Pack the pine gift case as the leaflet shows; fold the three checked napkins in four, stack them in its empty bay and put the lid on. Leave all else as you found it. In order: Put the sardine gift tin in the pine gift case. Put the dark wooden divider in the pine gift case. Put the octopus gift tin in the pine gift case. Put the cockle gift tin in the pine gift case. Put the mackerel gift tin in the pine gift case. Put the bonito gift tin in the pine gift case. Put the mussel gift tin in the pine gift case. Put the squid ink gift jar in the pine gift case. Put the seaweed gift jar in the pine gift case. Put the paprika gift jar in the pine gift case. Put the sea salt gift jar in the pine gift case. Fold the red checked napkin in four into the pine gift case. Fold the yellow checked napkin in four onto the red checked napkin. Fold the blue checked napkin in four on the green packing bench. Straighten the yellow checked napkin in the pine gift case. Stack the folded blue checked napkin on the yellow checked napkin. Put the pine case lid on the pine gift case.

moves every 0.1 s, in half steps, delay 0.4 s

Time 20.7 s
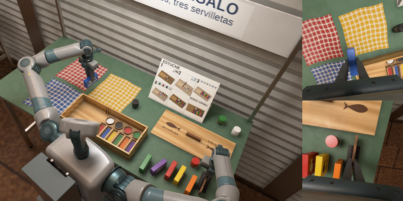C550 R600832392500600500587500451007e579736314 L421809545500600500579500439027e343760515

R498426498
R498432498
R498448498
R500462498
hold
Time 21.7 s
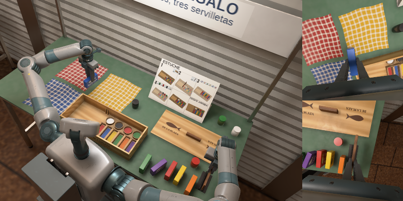C550 R600811391500600500587500451007e573728312 L421809545500600500579500439027e343760515

R495496497 B467499528
L491492491502498498500 B456498537
B453498540
B460499534
B475500522
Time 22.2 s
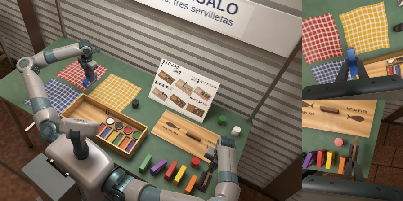C550 R599812393500600500588500453007e573728312 L417810544499600499580500440027e340760512

hold
hold
hold
hold
hold
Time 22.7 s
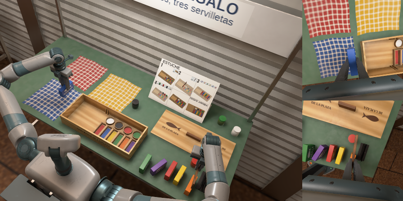C550 R582810394501600501593500464007e568728313 L384808522501600501587499451027e312760483

hold
hold
hold
hold
hold
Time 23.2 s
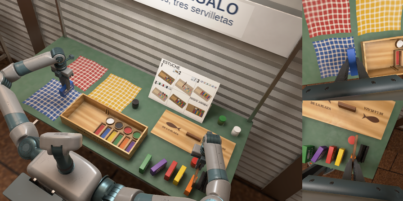C550 R583811395500600500593500464007e568728312 L385809523500600500587500451027e312760483

hold
hold
hold
R498492500
R498482500
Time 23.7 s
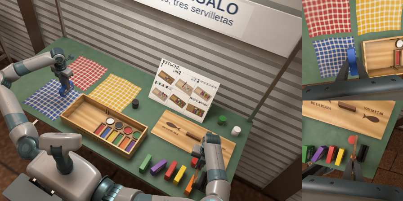C550 R584811395500600500593500464007e568728313 L385809523500600500587500451027e312760483

R494468502500502500500
R492454506500504500500
R490436510
R490422512500506500500
R488414512500506500500
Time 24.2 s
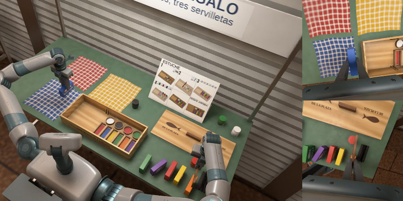C550 R583809395500600500593500464007e568728313 L385809523500600500587500451027e312760483

R488412512500506500500
R488420510500506500500
R490434508
R492450506
R494466504500502500500
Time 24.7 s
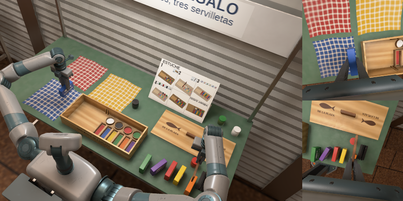C550 R581796398500600500592500460007e564721314 L385809523500600500587500451027e312760483

R498480502
hold
hold
hold
R498496496
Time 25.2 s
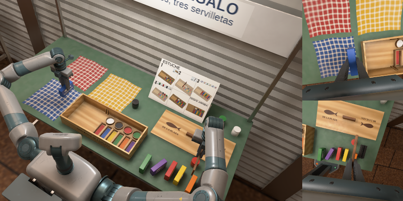C550 R580785400500600500591500458007e560715316 L385809523500600500587500451027e312760483

R498490498e498488504 L500488498e502490502
R498474498e498474504 L500474498e502476502
R500456498e498458504 L500454498e504460502
R500440496e498448504 L498438498e504448502
R500436496e498444504 L498434498e504444502
R498440498e500444504 L498438498e504444502
R498442498e500444504 L500442498e504444502
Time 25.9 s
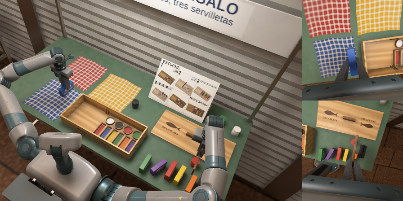C550 R580782400500600500591500458007e559714317 L385808523500600500587500451027e312759483

R498444498e502444504 L500444498e504444502
R500442498e502444504 L500442498e504444502
R500442498e502444504 L498442496e502444502
R500448498e502444504 L498446496e502446502
R500460498e504450504 L498458498e500452502
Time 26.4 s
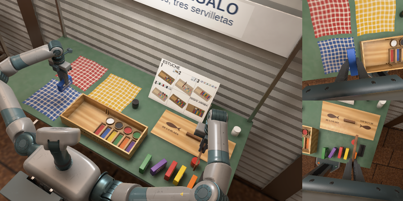C550 R580771400500600500591500458007e559703317 L385796523500600500587500451027e313748483

R498476498 L500476498
hold
hold
hold
hold
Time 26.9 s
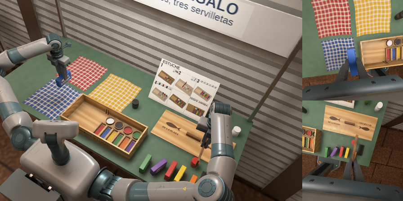C550 R580760400500600500591500458007e559691317 L385785523500600500587500451027e312737483

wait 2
R500498496
R502498494
R504500488500502500500
R504500482500504500500
R506502474500508500500
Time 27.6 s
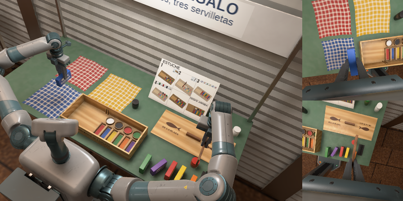C550 R580759400500600500591500458007e559690317 L385784523500600500587500451027e312735483

R508504466500510500500
R512506460500510500500
R514508452500512500500
R514512448500514500500
R512516444500514500500
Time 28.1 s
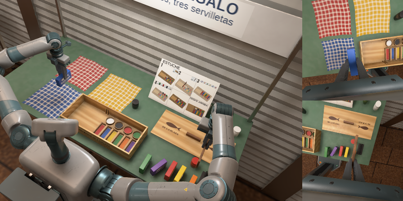C550 R581759397500600500589500455007e560690315 L385784523500600500587500451027e312735483

R512520440500516498500e496522454
R510526438500516500500
R508532436500518500500
R506538436498518500500
R502546438498518500500e504548448
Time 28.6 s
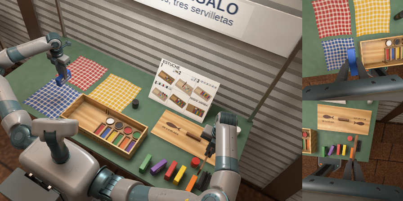C550 R584762388500600500585500447007e560695306 L385784523500600500587500451027e312735483

R498554442498518500500e510560448
R492562448500516500500e516574450
R486570456500514500500e522588454
R480574468500512500500e532604466
R474574482498508500500e540616478
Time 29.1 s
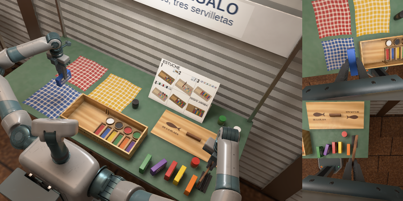C550 R585770375500600500578500437007e560702295 L385784523500600500587500451027e312735483

R472566496498506500500e546624492
R472558504e546622506
R472548508e544618518
R474540512e538604522
R474534516500498500500e534592528
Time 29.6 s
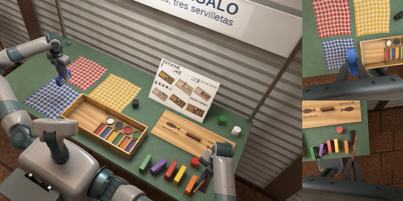C550 R583783368500600501572500430007e564721285 L385784523500600500587500451027e312735483

R474532518500496500500e530578532
R472530522e528566536
R470530526498494500500e526560540
R468528530498494500500
R466528534500492500500e526550548
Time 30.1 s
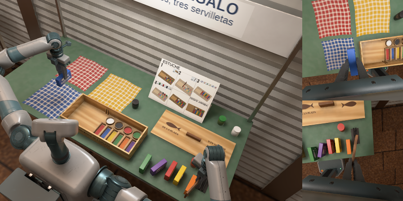C550 R577794371500600500571500430007e572743287 L385784523500600500587500451027e312736483

R464524538500492500500e524540548 Le502496500
R464522540502490500500e526532550
R462518544500490500500e524526558 Le504500502
R458514548500488500500e528524564
R462508546500488500500e524514564
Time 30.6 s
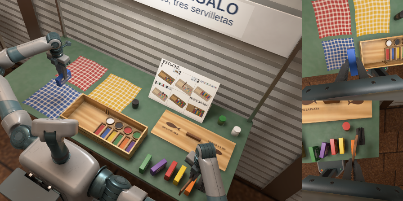C550 R571800377500600500574500433007e577755295 L385784523500600500587500451027e312735483

R462506544500488500500e522508560
R464502542502488502500e518500558
R466500540502488502500e516496556
R468496538502488500500e516490552
R472494534500490500500e514488552
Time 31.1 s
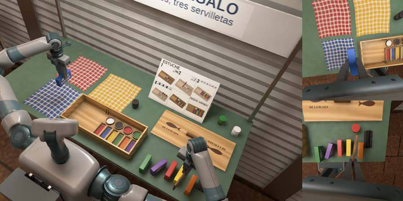C550 R564804386500600500579500438007e582760306 L385784523500600500587500451027e312735483

R474492532500490500500e514488548
R476490528500492500500e512488542
R478490524502492500500e508486538 Le502496500
R482488520502492500500e504484532
R484490516e504488526
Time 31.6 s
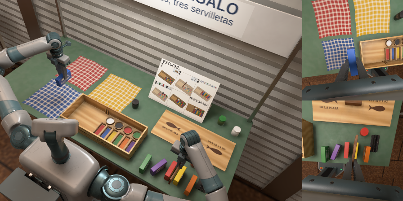C550 R557804394500600500583500445007e585759316 L385784523500600500587500451027e312735483

R488490514500494500500e504488524
R490492510e502486522
R492492508
R494494504500498500500
hold
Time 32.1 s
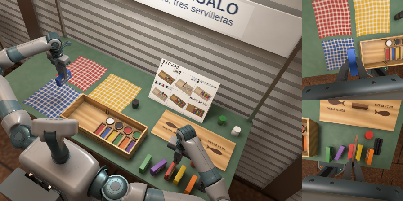C550 R553802399500600500586500449007e586756323 L385784523500600500587500451027e312735483

hold
hold
R492498506
R484500512
R470500526
R458502538
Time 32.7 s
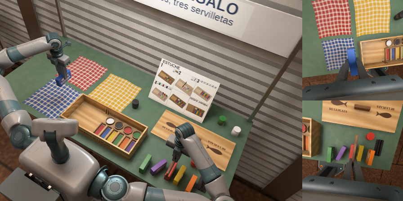C550 R552801401500600500587500451007e587754326 L385784523500600500587500451027e312735483

R440504554
R428506566
R418506574e498494626
R412506578e492492632
R410506580e484492636
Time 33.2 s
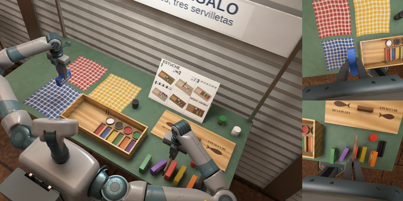C550 R547802406500600500587500451007e587754332 L385784523500600500587500451027e312735483

R410508580e478496634
R410508580
R410508580
R408508578
R406508576
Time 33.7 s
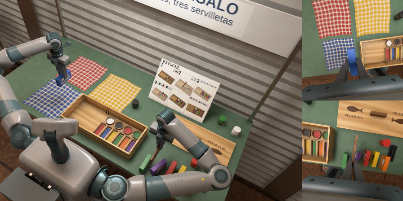C550 R530803421500600500587499451007e586753357 L385784523500600500587500451027e312735483

R404508574
R404508572
R402508570
R400510566
R400510564
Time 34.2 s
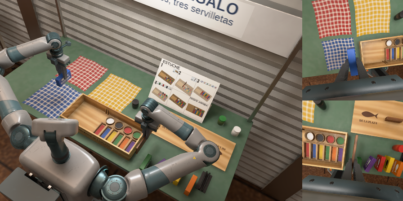C550 R513805436500600499587499451007e578753384 L385784523500600500587500451027e312735483

R398510562
R396510558
R396510556
R396510556
R396510556
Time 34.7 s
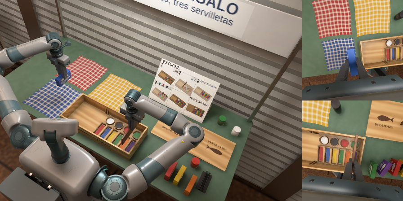C550 R493807451500600499587499451007e564753408 L385784523500600500587500451027e312735483

R396510556e408498570
R400510554
R412508548
R426506538
R446504528
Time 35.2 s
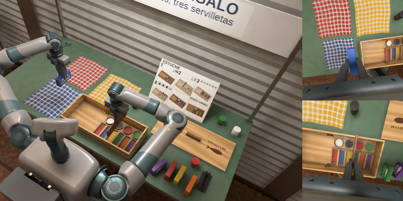C550 R469810465501600499587499451007e546753426 L385784523500600500587500451027e312735483

R464502518
R480500508
R492498502
hold
hold
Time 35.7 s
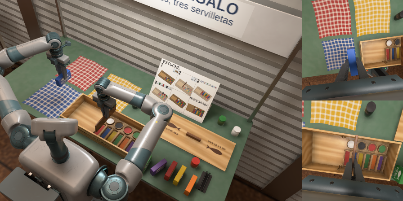C550 R453812473501600499587499451007e529753436 L385784523500600500587500451027e312735483

hold
hold
hold
R502498496
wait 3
R492498500
R482500506
R466500516
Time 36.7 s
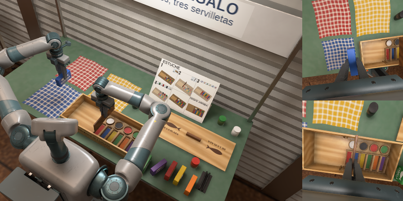C550 R451812475500600500587500451007e527753437 L385784523500600500587500451027e312735483

R452502524
R444504528
R446508528
R460514520
R474522512
R488528504
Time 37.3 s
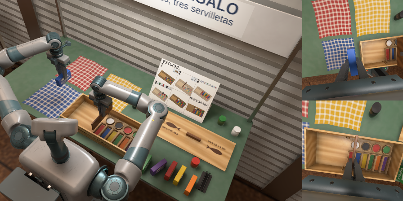C550 R447813477500600500587500451007e522753439 L385784523500600500587500451027e312735483

R496532500
R500530498
R500526498
R500516496
hold
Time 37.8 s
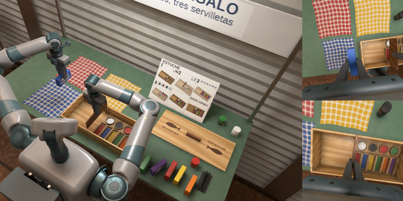C550 R438816481500600500587500451007e514756443 L385784523500600500587500451027e312735483

hold
hold
R502506498
R502514498
R502522498
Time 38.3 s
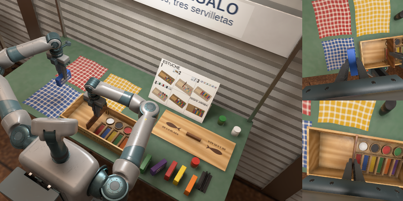C550 R438822481500600500587500451007e514759443 L385784523500600500587500451027e312735483

R500526498
R500530496
R500530496
R500530496
R502530498e498512500
R502530498e498514500
